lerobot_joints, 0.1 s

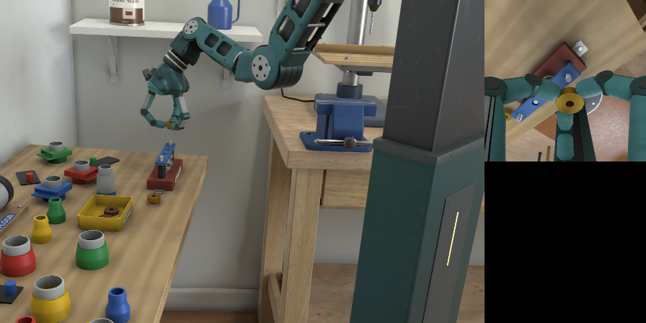R joints 4 25 80 35 -85 121, 552 30 109, 0 0 -100, -53 -85 0, 23, tips 0 -15 135, 19 11 135, -20 12 135. Torso joints 769. Base. Camera -500 880 501, 65 -69 -33, -72 -70 6
{"j1.pos": 4.0, "j2.pos": 24.7, "j3.pos": 80.0, "j4.pos": 34.9, "j5.pos": -84.5, "j6.pos": 121.0, "grip.pos": 16, "thumb_x.pos": 0.0, "thumb_y.pos": -15.1, "thumb_z.pos": 134.7, "index_x.pos": 18.7, "index_y.pos": 10.8, "index_z.pos": 135.1, "middle_x.pos": -20.1, "middle_y.pos": 11.6, "middle_z.pos": 135.3, "t1.pos": 768.8, "forward.pos": 0.0, "left.pos": 0.0, "turn_left.pos": 0.0}

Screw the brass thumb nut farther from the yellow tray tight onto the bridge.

{"j1.pos": 4.0, "j2.pos": 24.6, "j3.pos": 79.6, "j4.pos": 34.9, "j5.pos": -84.1, "j6.pos": 120.7, "grip.pos": 6, "thumb_x.pos": 0.0, "thumb_y.pos": -10.8, "thumb_z.pos": 131.7, "index_x.pos": 9.5, "index_y.pos": 5.8, "index_z.pos": 129.4, "middle_x.pos": -10.5, "middle_y.pos": 6.4, "middle_z.pos": 129.5, "t1.pos": 768.6, "forward.pos": 0.3, "left.pos": 0.0, "turn_left.pos": 0.0}
